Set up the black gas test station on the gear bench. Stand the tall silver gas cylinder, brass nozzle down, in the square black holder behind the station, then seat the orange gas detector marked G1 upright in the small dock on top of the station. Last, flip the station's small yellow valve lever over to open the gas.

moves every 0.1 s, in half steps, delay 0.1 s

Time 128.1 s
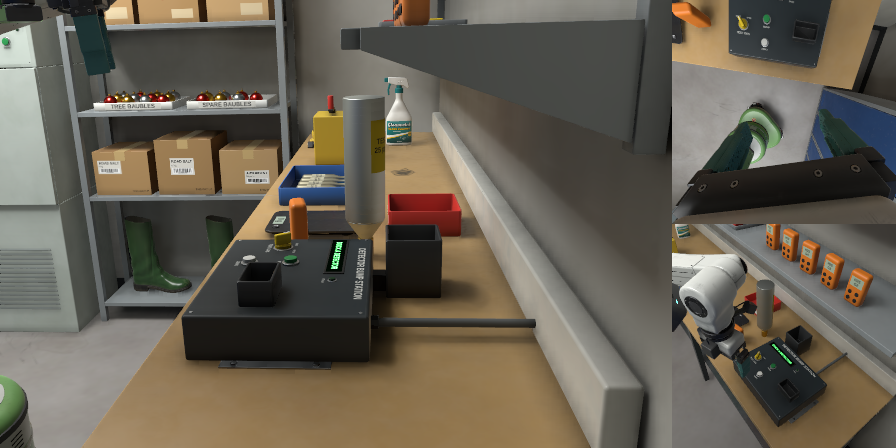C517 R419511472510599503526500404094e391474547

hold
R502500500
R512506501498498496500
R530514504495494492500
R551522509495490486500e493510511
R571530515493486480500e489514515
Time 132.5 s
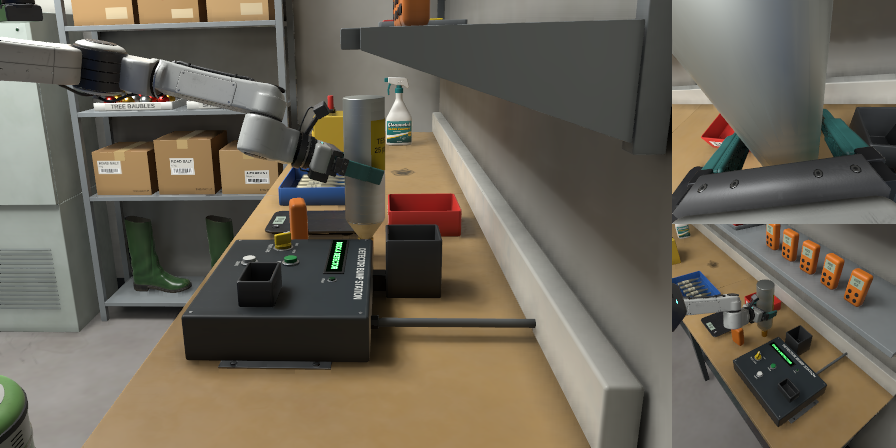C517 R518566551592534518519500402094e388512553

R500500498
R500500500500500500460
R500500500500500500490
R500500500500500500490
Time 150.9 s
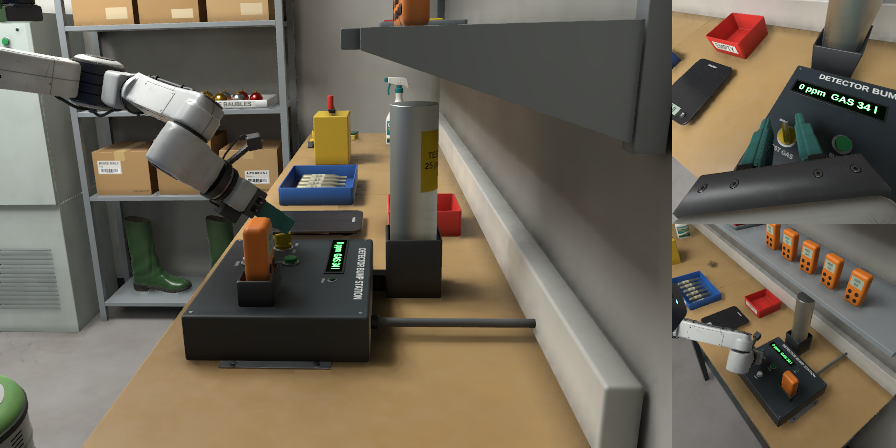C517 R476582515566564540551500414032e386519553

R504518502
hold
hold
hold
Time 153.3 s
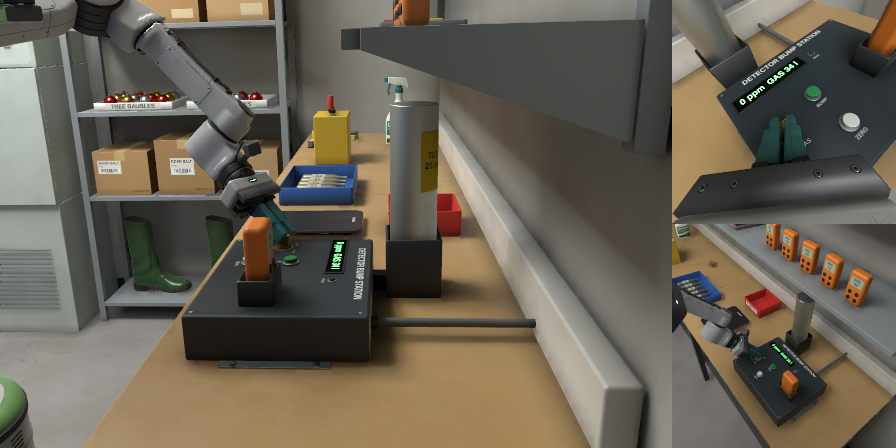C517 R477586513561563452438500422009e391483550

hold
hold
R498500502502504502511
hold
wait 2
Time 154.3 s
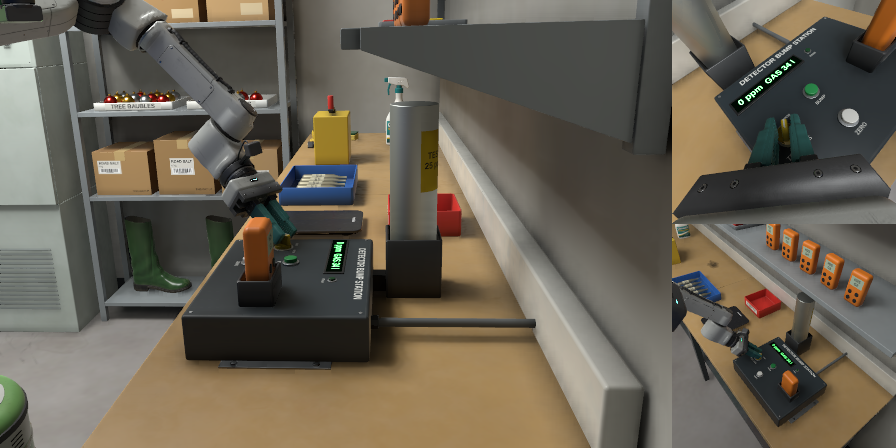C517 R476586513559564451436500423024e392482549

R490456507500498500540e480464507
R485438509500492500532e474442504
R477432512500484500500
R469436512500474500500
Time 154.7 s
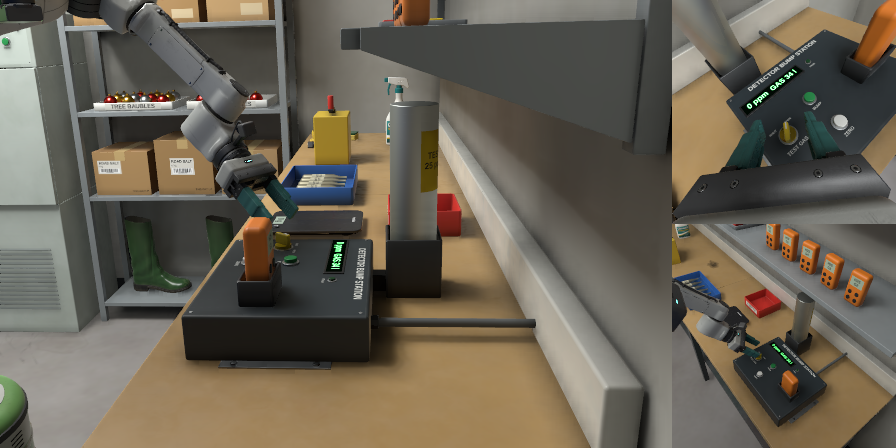C517 R474576515561564453439500420060e387475550

R463444513500468500500
R461448513500466500500
R463452513500466500500
R469456512500470500500
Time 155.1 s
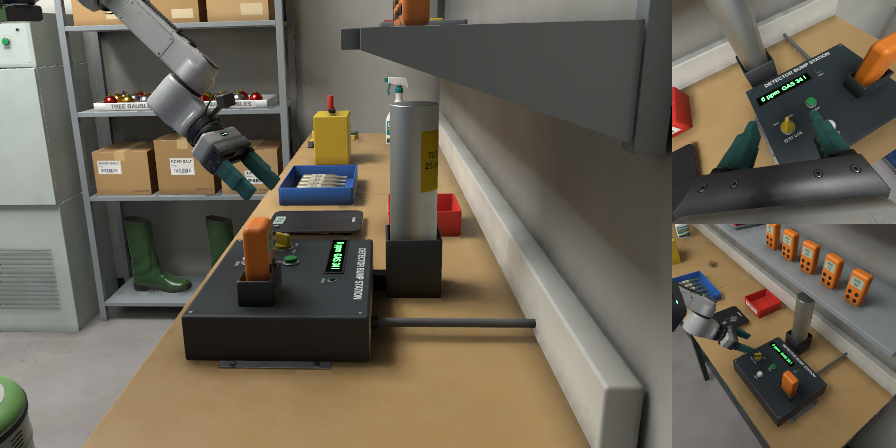C517 R466564518571564469460500408070e374465556

R475466510498478500500
R480476505498484500500
R488484505500490500500
hold
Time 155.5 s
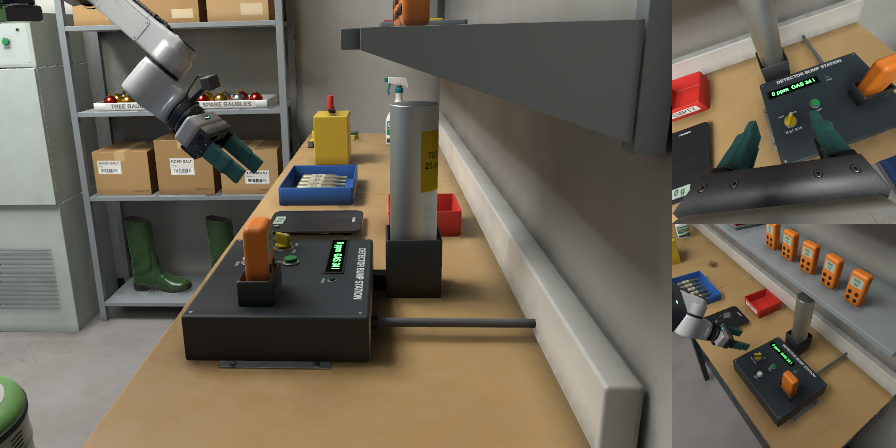C517 R461557519574564480475500403070e364464561

hold
hold
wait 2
R500502498
hold
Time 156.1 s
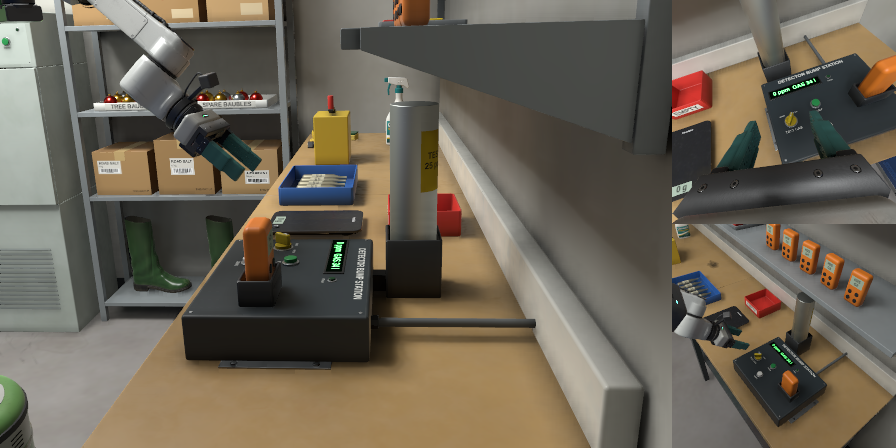C517 R461557520575564481475500403070e363464561

R500500498
hold
hold
hold
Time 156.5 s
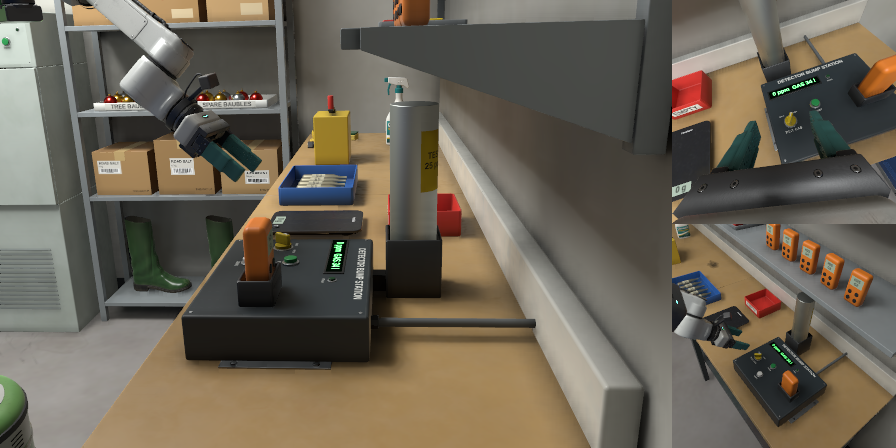C517 R461557519575564481475500403070e363464561

hold
hold
hold
hold
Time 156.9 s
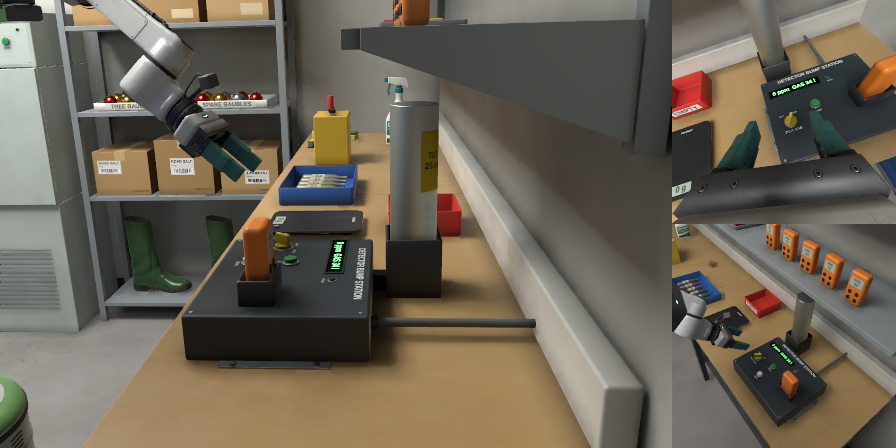C517 R461557519575564481475500403070e363464561

done
